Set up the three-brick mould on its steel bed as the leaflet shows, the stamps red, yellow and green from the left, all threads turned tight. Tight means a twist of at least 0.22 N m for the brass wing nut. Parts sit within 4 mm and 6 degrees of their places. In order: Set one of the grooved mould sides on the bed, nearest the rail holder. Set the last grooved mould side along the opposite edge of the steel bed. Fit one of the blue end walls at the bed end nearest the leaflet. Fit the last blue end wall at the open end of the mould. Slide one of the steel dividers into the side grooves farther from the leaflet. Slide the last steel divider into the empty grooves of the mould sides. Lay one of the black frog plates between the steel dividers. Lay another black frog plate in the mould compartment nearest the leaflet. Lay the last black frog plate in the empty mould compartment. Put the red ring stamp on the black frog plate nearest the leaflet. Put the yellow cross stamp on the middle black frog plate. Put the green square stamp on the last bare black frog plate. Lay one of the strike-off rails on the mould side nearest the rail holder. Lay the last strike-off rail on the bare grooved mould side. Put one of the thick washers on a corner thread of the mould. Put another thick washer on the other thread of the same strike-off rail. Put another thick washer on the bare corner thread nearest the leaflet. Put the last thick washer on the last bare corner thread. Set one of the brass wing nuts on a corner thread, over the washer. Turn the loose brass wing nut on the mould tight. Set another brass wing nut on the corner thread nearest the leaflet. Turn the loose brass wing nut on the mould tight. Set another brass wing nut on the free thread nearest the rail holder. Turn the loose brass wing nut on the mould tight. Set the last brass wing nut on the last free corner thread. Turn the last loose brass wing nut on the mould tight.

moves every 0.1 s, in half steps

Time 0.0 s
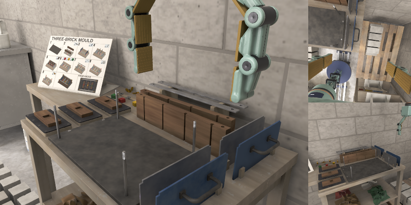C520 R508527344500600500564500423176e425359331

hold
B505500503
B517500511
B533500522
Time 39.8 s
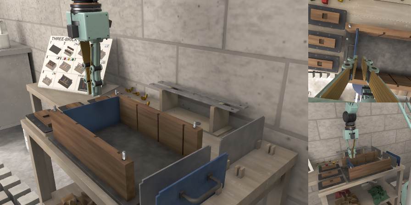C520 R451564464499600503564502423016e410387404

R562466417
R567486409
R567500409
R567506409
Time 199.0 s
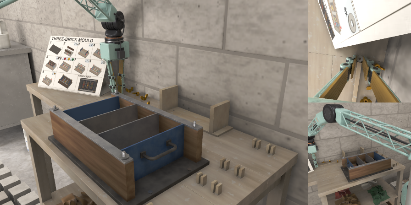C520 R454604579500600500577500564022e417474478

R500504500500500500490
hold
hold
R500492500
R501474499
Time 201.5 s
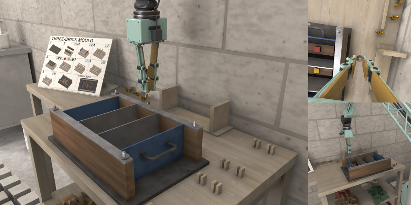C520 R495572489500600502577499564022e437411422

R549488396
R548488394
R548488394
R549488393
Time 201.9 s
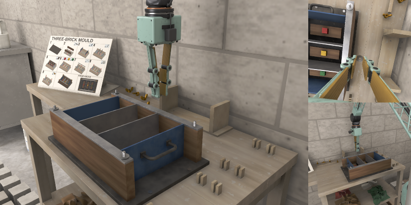C520 R505569468500600502577499564022e442405409

R549488393
R548488394
R548488394
R549490396
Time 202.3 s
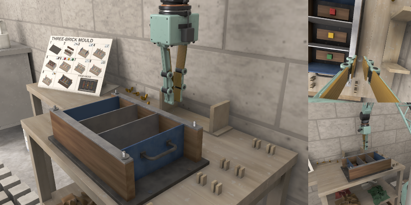C520 R514567449500600502577499564022e446401396

R549490396
R549496396
R546504401
R539512414
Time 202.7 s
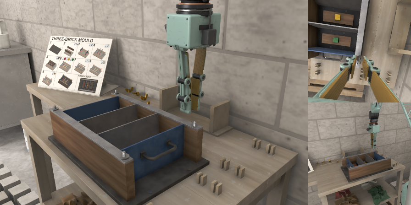C520 R524567425499600502577500564022e451399384

R526518444
R514522472
R506516492
R501508499
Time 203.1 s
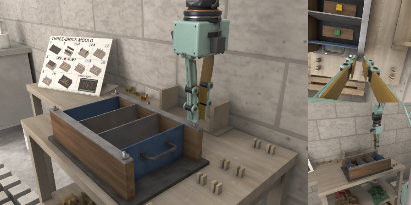C520 R527570419500600500577500564022e455400381

hold
hold
hold
R499502501
R499504501
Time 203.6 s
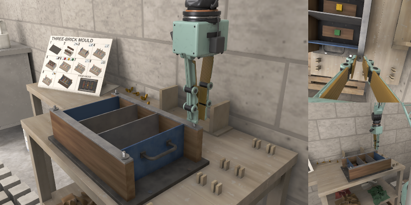C520 R527570419500600500577500564022e455400381

R500508503
R500508500
R500508500
R500508500
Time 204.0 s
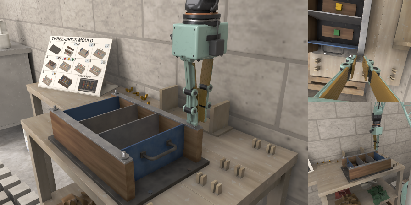C520 R527572420500600500577500564022e455401382

R500510500
R500510500
R500508500
R500508500
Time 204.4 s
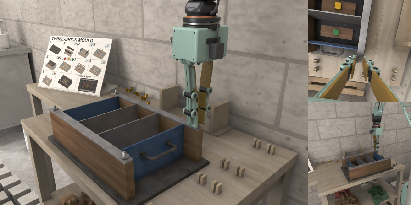C520 R527573420500600500577500564022e456402382

hold
hold
hold
R500500500500500500510
R500500500500500500509
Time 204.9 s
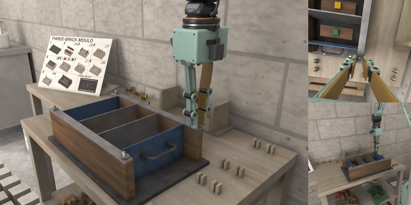C520 R527574420500600500577500564022e457402382

hold
hold
hold
R500488500
R499474501500502500500
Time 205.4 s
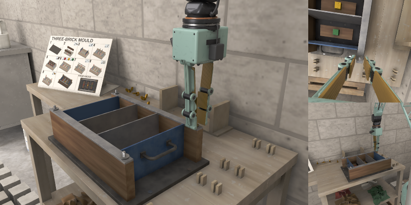C520 R527574420500600500577500564031e456402382

R494464514500512500500
R490464532500524500500
R481472561499532501500
R474480582499536501500
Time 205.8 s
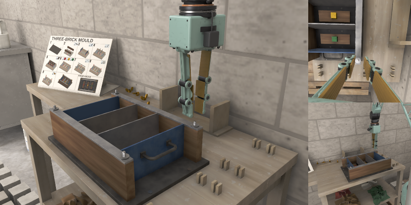C520 R525566426500600500585500552031e452399384

R469494600500534500500
R467502606500532500497
R465508610501530501500
R465510610501532501500
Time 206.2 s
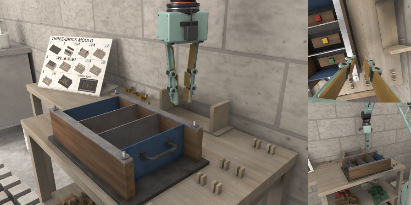C520 R519566444500600499594500533029e448402396

R467510609503534500500
R465510610503536500500
R465512610503536500500
R467512609503536500500
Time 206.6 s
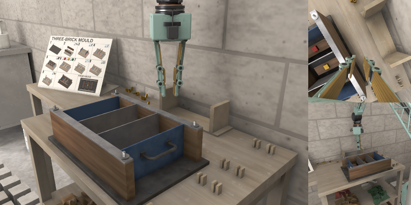C520 R511568469500600498600500505028e445408409

R467512609504536499500
R467510609504538499497
R465510610503538500500
R467512611503536500500
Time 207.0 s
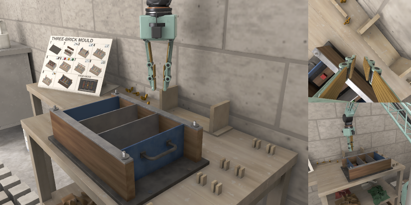C520 R504570492500600498598499478028e441415422

R465516610503534500500
R465516607506532500500
R468524604506534500500
R471532599504536499500
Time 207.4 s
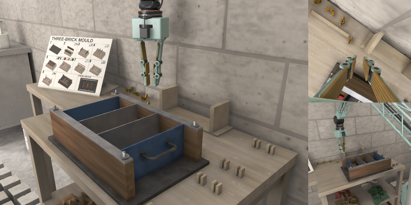C520 R497573511500600498591500458025e438424436

R474544587503538500500
R477552571503536500500
R485560548504532499500
R491564531504526499500
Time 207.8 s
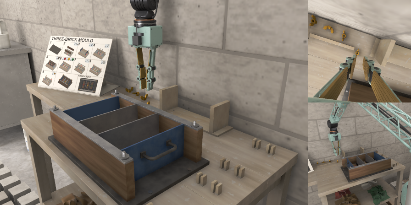C520 R491584529500600498575499434025e437436447

R497556514
R501540504
R501518499504500499500
hold
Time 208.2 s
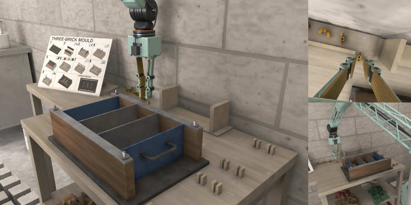C520 R491592531500600499571499429025e438441450

hold
hold
R500512500500504500500
R499522501500506500500
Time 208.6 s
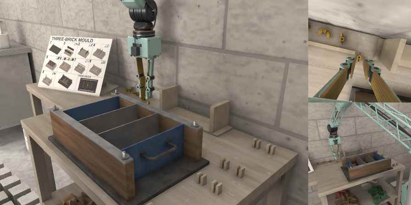C520 R491593531500600500570500428025e438441450

R499534501500506500500
R497536500500506500500
R497532500
R499526501
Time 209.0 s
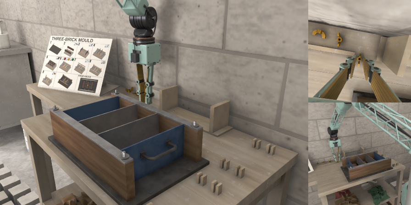C520 R491599531500600499567500426025e439445452

R500512500
hold
hold
R500500500500500500475
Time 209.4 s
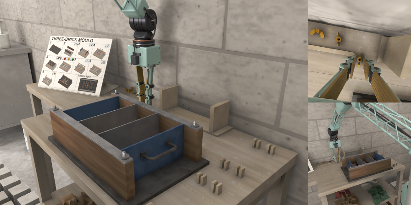C520 R490601531500600500567500426025e439445452

hold
hold
hold
hold
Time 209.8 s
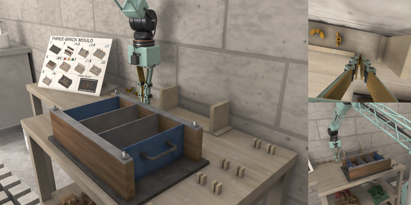C520 R490601531500600499567500426004e439445452

hold
R500498500
R500488500
R500470500
R500442500
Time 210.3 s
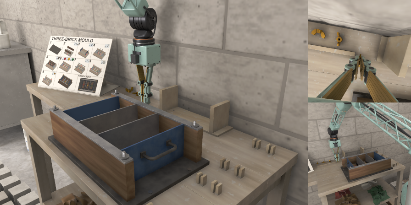C520 R490600531500600500567500426004e439444451

R500416500
R494398494
R485394484
R465404464
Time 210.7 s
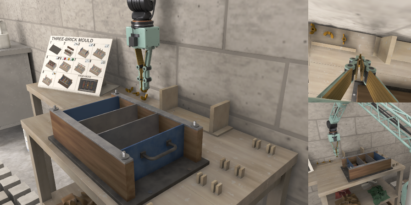C520 R490583530501600500567500426004e435432445

R447420446
R431442433
R424460426497500503500
R420474422
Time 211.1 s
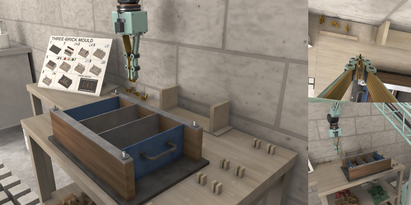C520 R477567517502600502567500426004e425414434

R417482419
R417486419
R419490417
R419490417
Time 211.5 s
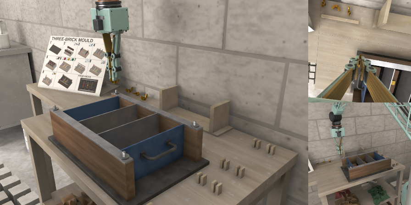C520 R460564500501600501567500426004e415400423

R417488419
R417488419
R417490419
R416490417
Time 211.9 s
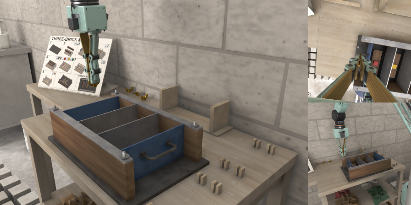C520 R446561485501600501567500426004e405390412

R416490417
R419494417
R420502419496500504500
R427516426
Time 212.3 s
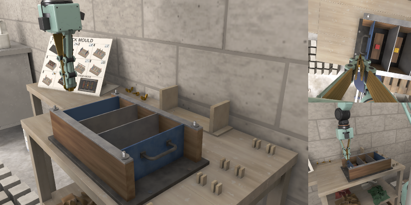C520 R427560466501600501567500426004e395382401

R435528437
R459532461
R482530481
R497520494
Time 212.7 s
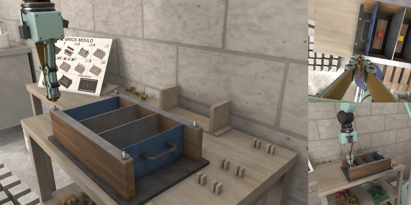C520 R418565457501600500567500426004e392381400

hold
hold
hold
hold
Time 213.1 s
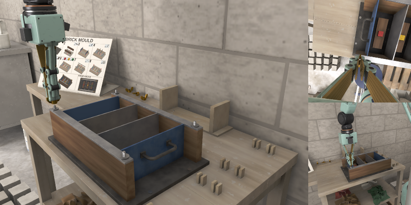C520 R418567457500600499567500426004e393381401

R499502501
R499506501
R500508500
R500510500
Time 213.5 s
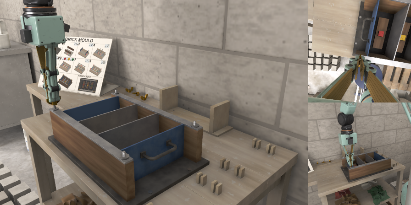C520 R418568457500600499567500426004e393382402

R500510500
R500510500
R500508500
R500508500
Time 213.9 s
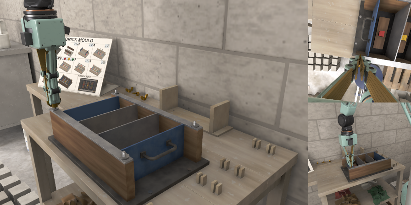C520 R418570457499600499567500426004e394383404

hold
hold
R500502500
hold
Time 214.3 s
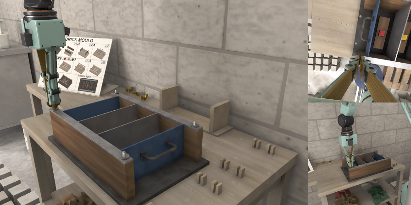C520 R418570457500600499567500426004e394383404

R500502500500500500540
R500502500500500500540
R500502500500500500540
R500502500500500500540
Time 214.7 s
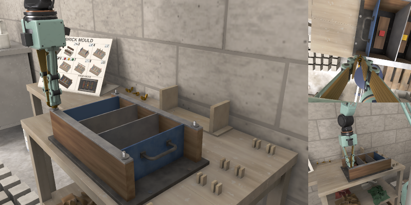C520 R418570457499600499567500426026e394383404

R500502500500500500530
hold
hold
hold
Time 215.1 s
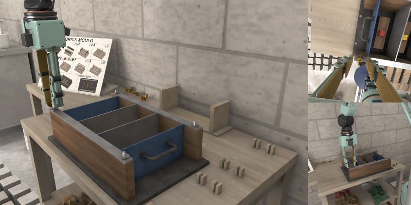C520 R418570457499600499567500426048e395383405

R504500501
R524504513501494499500
R546510522501488499500
R558510513500484500500
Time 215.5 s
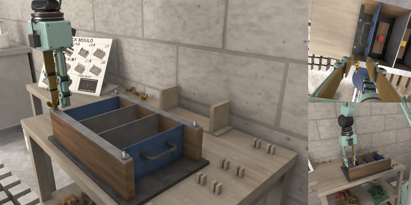C520 R424572460500600500571500429048e397385406

R555504491500484500500
R546500469501484499500
R533500456501484499500
R505500453500484497500
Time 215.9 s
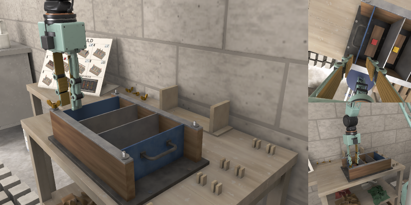C520 R432572454499600500578501438049e403385404

R478500455500484497500
R464500454499484499500
R464500454499484499500
R459500476497482500500
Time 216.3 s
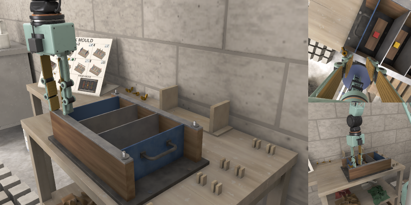C520 R427572446500600501584500446048e400382399

R450500504497482500500
R453500529497484500500
R463500542499484501500
R490500552500484503500
